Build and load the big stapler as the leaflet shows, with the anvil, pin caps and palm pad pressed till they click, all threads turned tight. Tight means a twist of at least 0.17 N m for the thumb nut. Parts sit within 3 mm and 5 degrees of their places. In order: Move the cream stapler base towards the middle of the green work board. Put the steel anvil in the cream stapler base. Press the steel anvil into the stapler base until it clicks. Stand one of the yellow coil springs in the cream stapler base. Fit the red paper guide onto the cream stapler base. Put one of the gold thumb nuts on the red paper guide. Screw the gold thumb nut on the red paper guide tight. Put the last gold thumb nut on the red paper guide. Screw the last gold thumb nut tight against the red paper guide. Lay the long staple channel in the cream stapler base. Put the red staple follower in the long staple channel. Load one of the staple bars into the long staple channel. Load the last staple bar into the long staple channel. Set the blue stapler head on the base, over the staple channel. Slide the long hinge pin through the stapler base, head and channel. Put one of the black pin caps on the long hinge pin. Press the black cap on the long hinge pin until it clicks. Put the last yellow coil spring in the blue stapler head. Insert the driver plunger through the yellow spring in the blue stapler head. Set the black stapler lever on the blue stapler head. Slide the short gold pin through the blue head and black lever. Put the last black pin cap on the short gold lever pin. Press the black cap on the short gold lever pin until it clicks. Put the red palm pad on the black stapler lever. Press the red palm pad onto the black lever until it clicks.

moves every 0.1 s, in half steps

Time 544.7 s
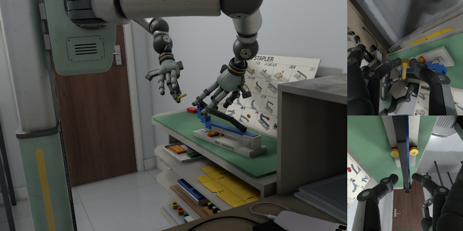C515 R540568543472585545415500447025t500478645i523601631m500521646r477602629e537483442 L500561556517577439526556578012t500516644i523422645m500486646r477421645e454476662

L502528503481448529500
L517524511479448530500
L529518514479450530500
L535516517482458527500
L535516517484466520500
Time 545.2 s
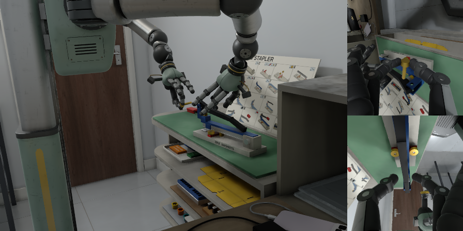C515 R540568543472585545415500447025t500478645i523601631m500521646r477602629e537483442 L505567559525572435474570567012t500516644i523422645m500486646r477421645e449483663

L525520512491478511500
L511524505494490506500
L503516501
hold
L499498498502500499500
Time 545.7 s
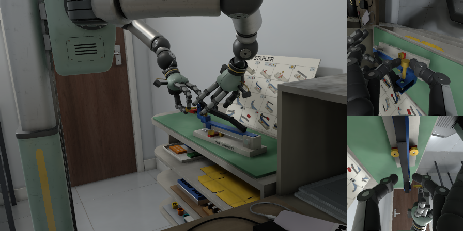C515 R540568543472585545415500447025t500478645i523601631m500521646r477602629e537483442 L509572561528570434463571559012t500516644i523422645m500486646r477421645e449486663

hold
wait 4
R498500501
hold
hold
hold
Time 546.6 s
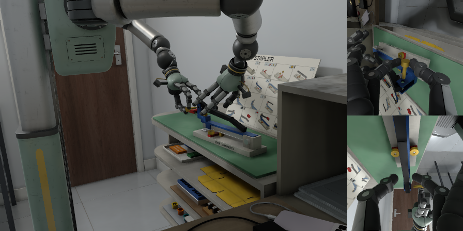C515 R540568543472585545415500447025t500478645i523601631m500521646r477602629e537484442 L509572561528570434463571560012t500516644i523422645m500486646r477421645e449486663

R498506497
R498516497
R499524496
R499526498
R499522498
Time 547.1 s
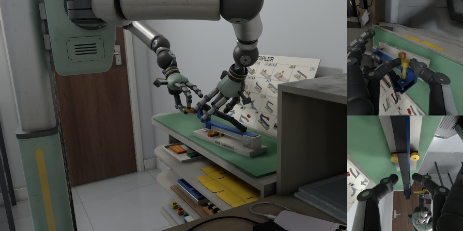C515 R540574542472585545415500447025t500478645i523601631m500521646r477602629e537486442 L509572561528570434463571560012t500516644i523422645m500486646r477421645e449486663

R499516498
R499508498
R497502499
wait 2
R499498498t500502500i500502498m500499500
Rt500505500m500496500
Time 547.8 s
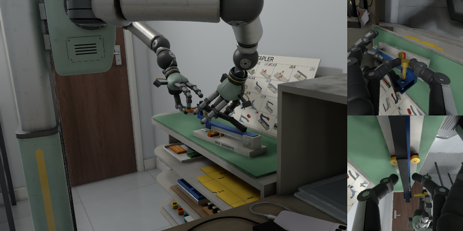C515 R540575542472585545415500447024t500478645i523600631m500520646r477602629e537487443 L509572561528570434463571560012t500516644i523422645m500486646r477421645e449486663

Rt500505500
Rt500505500m500496500
Rt500505500m500496500
Rt500505500m500496500
Rt500505500m500496500
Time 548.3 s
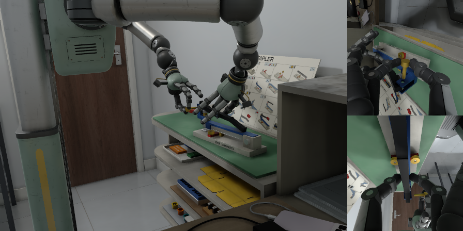C515 R540575542472585545415500447012t500485645i523600632m500515647r477602629e537487443 L509572561528570434463571560012t500516644i523422645m500486646r477421645e449486663

Rt500501500m500498500
Rt500506497i500502499m500491496r500498501
Rt500512494i500499501m500482491r500494505
Rt500517492i500495504m500475487r500494505
Ri500494505r500494505
Ri500494505m500476489r500494505
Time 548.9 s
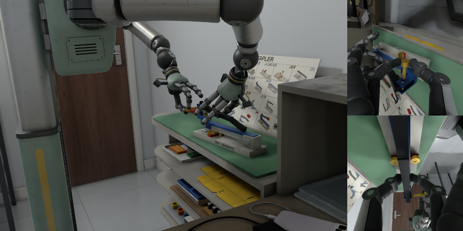C515 R540575542472585545415500447008t500487644i523597634m500513646r477596634e537487443 L509572561528570434463571560012t500516644i523422645m500486646r477421645e449486663

Rt500515493i500494505r500493505
Ri500494504r500493504
Rr500493504
Ri500496502r500493504
R497494499496500498500i500495503r500493504
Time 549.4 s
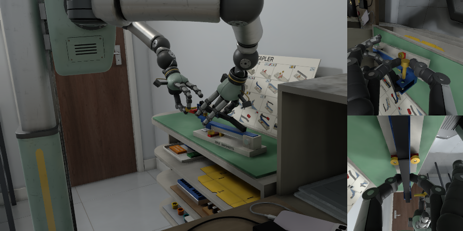C515 R540575542472585545415500447008t500487644i523589640m500513646r477586641e537487443 L509572561528570434463571560012t500516644i523422645m500486646r477421645e449486663

R497490499491500494500i500495503r500493504
R497486499487500492500i500495503m500476488r500494503
R496486501486502490500
R497484502484502491500
R497484502484500491500
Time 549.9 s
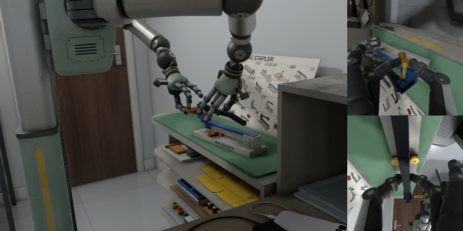C515 R540573543478591536415500448008t500487644i523583643m500513646r477579645e539483448 L509572561528570434463571560012t500516644i523422645m500486646r477421645e449486663

R497484502484498491500
R495486503484500491500
R495486503486500490500
R494486502486500490500e504472538
R498486501487500492500
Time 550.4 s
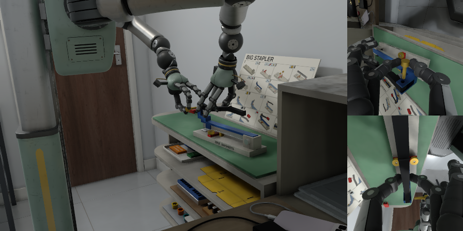C515 R539569544487597522415500447008t500487644i523583643m500513646r477579645e540476458 L509571561528570434463571560012t500516644i523422645m500486646r477421645e449486663

R498490501489500495500
R497496499495500496500
R497498499499500498500
R498498497
hold
